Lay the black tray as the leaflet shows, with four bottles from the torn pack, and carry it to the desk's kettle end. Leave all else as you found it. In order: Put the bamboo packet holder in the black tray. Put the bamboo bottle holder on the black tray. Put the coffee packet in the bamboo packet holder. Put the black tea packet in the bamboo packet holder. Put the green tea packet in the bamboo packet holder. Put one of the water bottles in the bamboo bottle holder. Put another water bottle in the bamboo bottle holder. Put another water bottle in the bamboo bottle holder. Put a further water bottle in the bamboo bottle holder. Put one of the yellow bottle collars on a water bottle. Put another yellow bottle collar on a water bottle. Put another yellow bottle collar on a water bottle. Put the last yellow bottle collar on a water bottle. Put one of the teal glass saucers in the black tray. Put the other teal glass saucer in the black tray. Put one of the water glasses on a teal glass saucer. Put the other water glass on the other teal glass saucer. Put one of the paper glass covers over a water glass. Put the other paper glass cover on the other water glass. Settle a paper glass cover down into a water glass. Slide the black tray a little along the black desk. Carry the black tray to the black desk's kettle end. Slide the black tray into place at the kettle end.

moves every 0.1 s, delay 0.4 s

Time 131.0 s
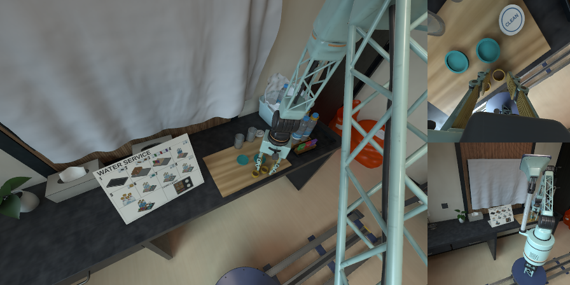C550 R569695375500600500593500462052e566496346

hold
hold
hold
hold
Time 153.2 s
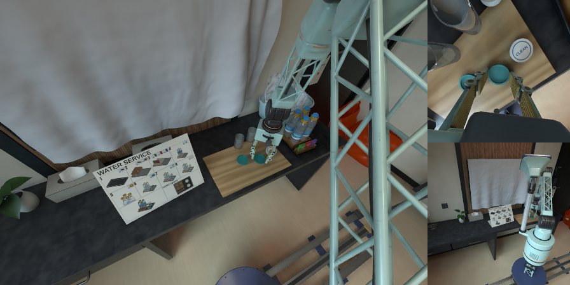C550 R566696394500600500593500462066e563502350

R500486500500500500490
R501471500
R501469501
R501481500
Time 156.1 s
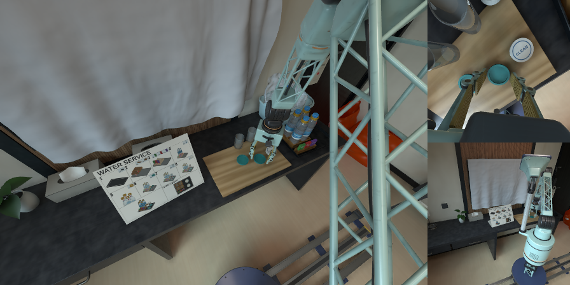C550 R566697394500600500593500462068e563502351

hold
hold
hold
hold
R500494500
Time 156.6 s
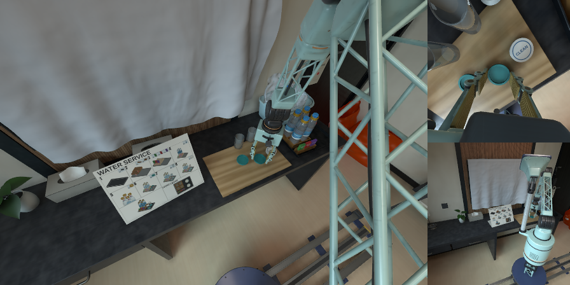C550 R566697394500600500593500462067e563502351

R500486500
R503472502
R507462505
R516456510
R524457516
R531460520
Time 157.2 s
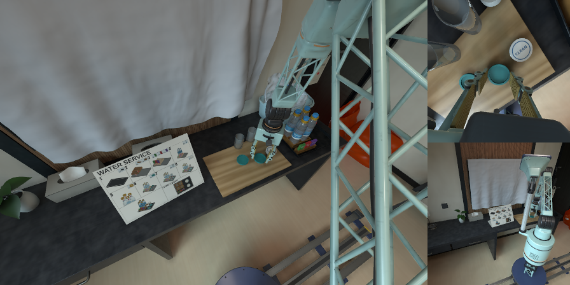C550 R566693394500600500593500462067e563498347

R534462522
R536463523
R536463523
R535463523
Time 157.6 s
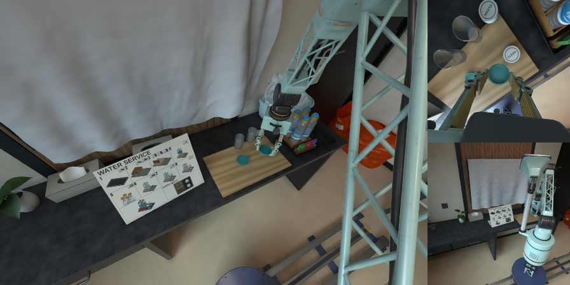C550 R574675399500600500593500462067e568488338

R535463523
R536465523
R537466524
R539469525
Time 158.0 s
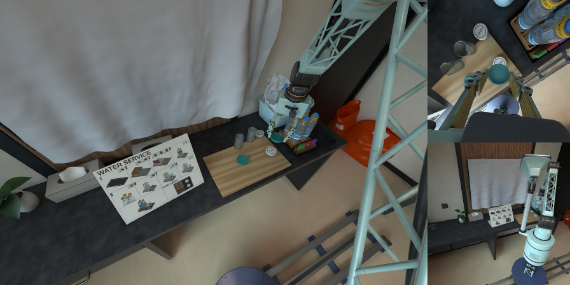C550 R589659408499600500593501462067e576484333

R541473526
R543479528
R544483529
R546488530
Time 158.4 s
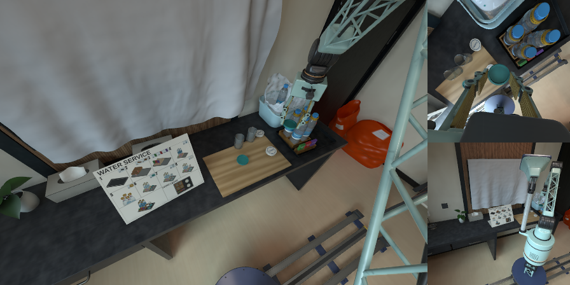C550 R603644418499600500593501462067e582483331

R547493530
R548498530
R547503531
R547510531
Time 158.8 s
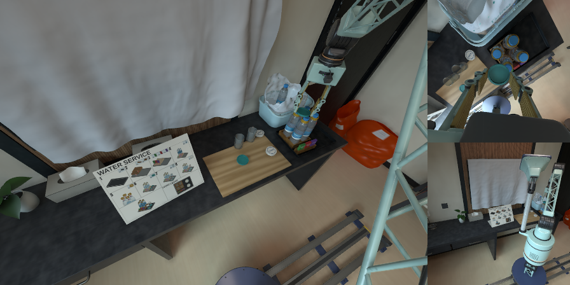C550 R621634429499600499593501462067e592491335

R545517530
R542526527
R538535524
R530545520
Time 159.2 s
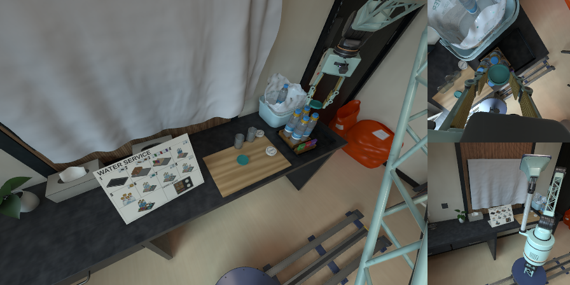C550 R641633442498600499593501462067e603505344

R521551515
R513556509
R507557505
R502557502
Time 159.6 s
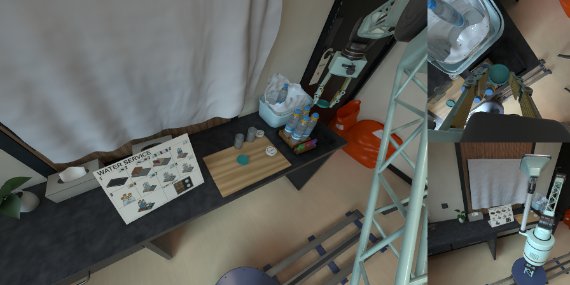C550 R657644453498600498593501462067e613526353

R500557501
R499553500
R499548500
R499534500
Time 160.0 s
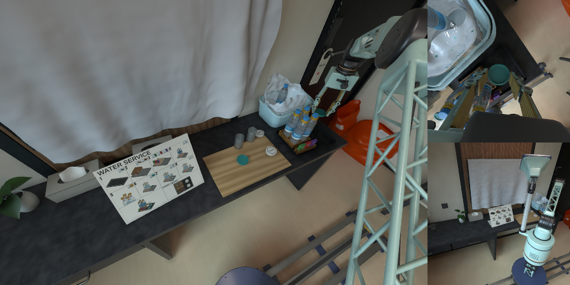C550 R662666456499600499593500462067e617540358

R500521500
R500509500
hold
R500501500
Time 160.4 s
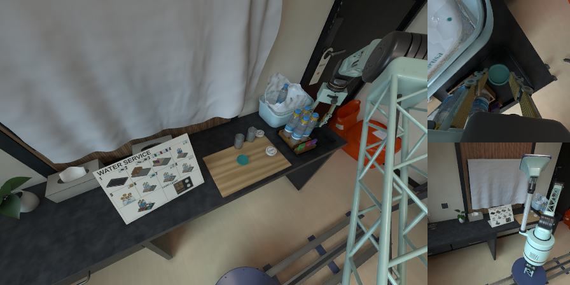C550 R662687456500600499593500462067e618550361

R500500500
hold
hold
R500504501
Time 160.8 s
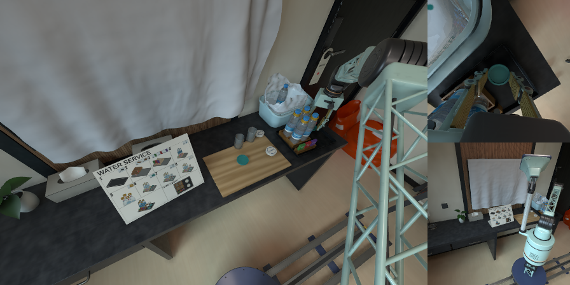C550 R662691456500600500593500462067e618551362

R500508501
R499513501
R499514500
R500512501
R500507500500500500510
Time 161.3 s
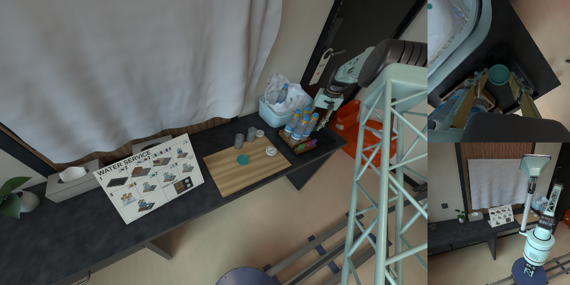C550 R662693456500600500593500462067e618553362

R500502500
R500501500
hold
hold
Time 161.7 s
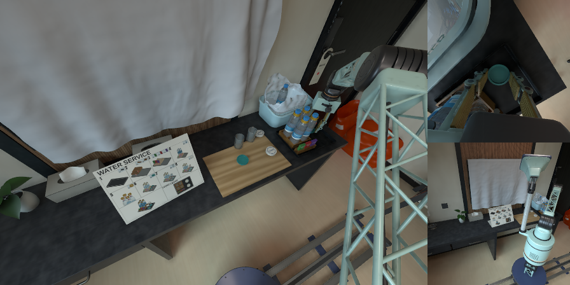C550 R662698456500600500593500462067e619556363

hold
hold
hold
R500493500
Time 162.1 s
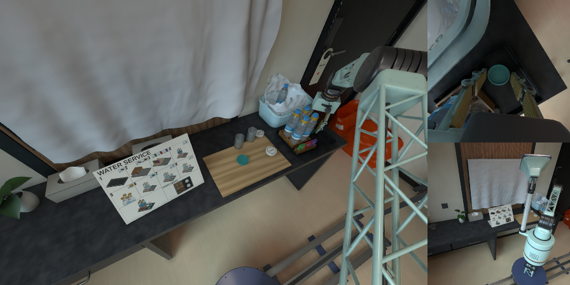C550 R662698456500600500593500462077e619556363

R500485500
R500470500
R500459500
R500449500500500500500
R500445500
R499444500
R498444499
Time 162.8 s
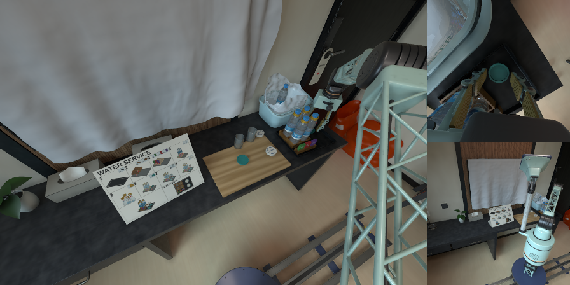C550 R662689456500600500593500462077e618548361

R493445497
R488446493
R479451488499499500500
R471457484499498500505
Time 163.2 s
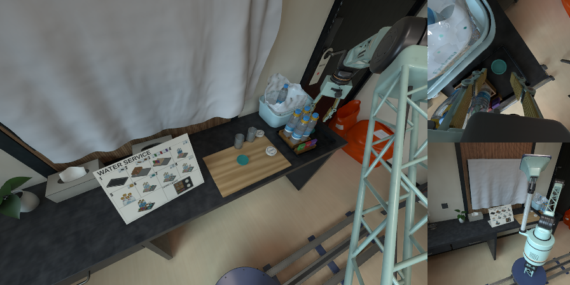C550 R662666456500600501593500462077e615535356

R462466481499497501500
R456475478498497501500
R452484475498498501500
R451491474498498501500
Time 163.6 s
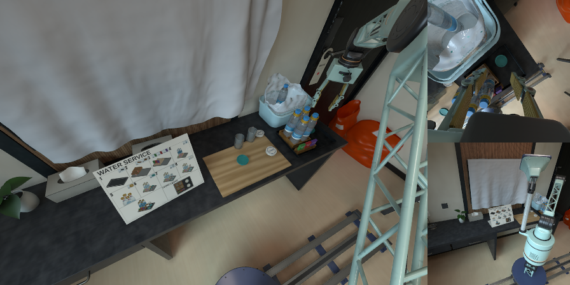C550 R655645453501600501593500463077e609517349

R450497473498497501500
R450502474498497501500
R449506474499497501500
R450509474499497501500
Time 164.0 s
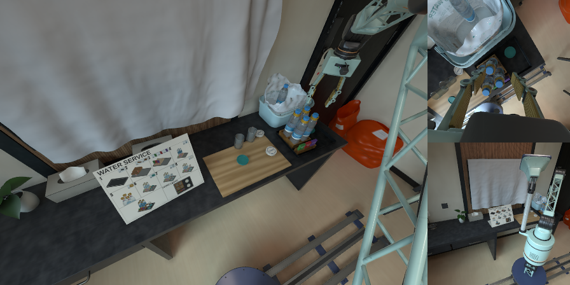C550 R637635443501600501594500467082e597499341

R451512474498497501500
R452515475498497502500
R453519475498497502500
R454522475499497501500
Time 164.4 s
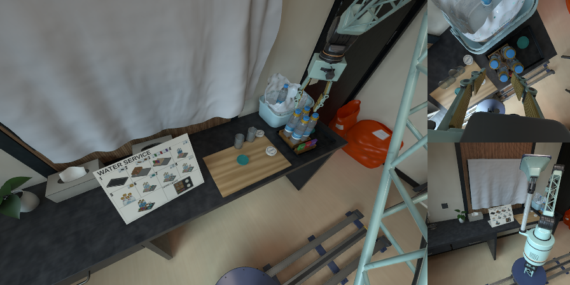C550 R616636432501600502596499471082e585487334

R455526477499497501500
R457528477499497501500
R459530478499497502500
R459533478499497502500
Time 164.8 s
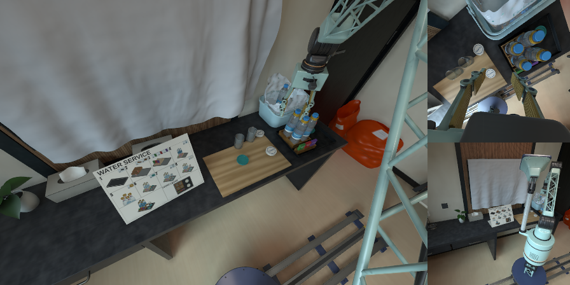C550 R596643421501600501597499475082e575482332

R460534479499497501500
R460535480499497501500
R461535479500497501500
R461534479500497501500
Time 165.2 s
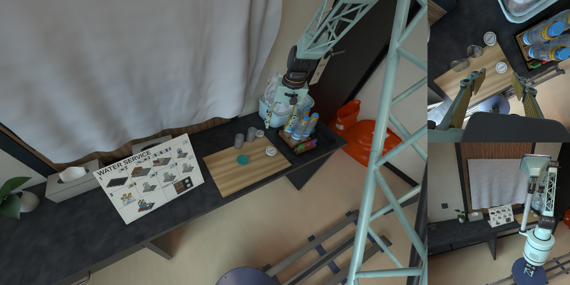C550 R578655411501600501598499479082e566483333

R460533479
R461534480499498501500
R465533481499497501500
R469529483500497502500
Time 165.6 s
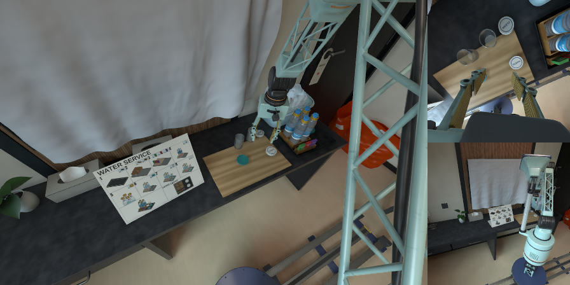C550 R561670402501600501599499483082e556487338

R480523489
R491516495
R498509499
R500503500
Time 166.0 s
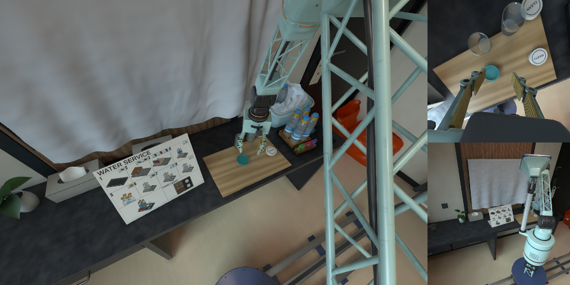C550 R546684394502600500599498487082e546494344

R500500500
hold
hold
hold
